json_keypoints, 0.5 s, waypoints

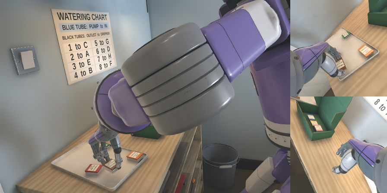R 390 -377 905, -8 -4 -100, 86 50 -9, 46, tips 15 16 125, 24 77 125, 6 77 125, -10 41 66. L 435 255 881, -7 2 -100, -95 31 8, 42, tips 15 -18 124, 24 -74 125, 7 -74 125, -10 -41 60. Base. Camera 100 700 1241, 39 -87 -30, -92 -38 -11
{"right": {"points": [399.3, -372.6, 1024.4, 361.3, -394.0, 907.8, 418.5, -360.8, 902.0], "thumb": [15.3, 15.6, 124.7], "index": [24.0, 77.0, 125.2], "middle": [6.4, 76.8, 125.0], "ring": [-10.1, 40.6, 66.1]}, "left": {"points": [443.4, 252.5, 1000.9, 405.6, 264.7, 883.6, 464.0, 245.9, 878.9], "thumb": [15.3, -17.8, 124.2], "index": [24.1, -74.3, 125.4], "middle": [6.7, -74.5, 124.9], "ring": [-10.0, -40.6, 60.4]}, "base": [0.0, 0.0, 0.000]}

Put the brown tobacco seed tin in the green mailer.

{"right": {"points": [399.7, -372.3, 1024.5, 361.8, -393.7, 907.9, 418.8, -360.5, 902.1], "thumb": [15.2, 15.9, 124.7], "index": [23.2, 77.1, 125.2], "middle": [6.7, 77.5, 125.5]}, "left": {"points": [442.1, 241.1, 1009.7, 410.7, 250.7, 891.9, 455.3, 236.8, 888.2], "thumb": [16.0, -30.7, 121.7], "index": [23.2, -68.0, 124.3], "middle": [6.4, -69.2, 123.7], "ring": [-10.1, -42.0, 56.7]}, "base": [-0.1, -0.3, 0.000]}
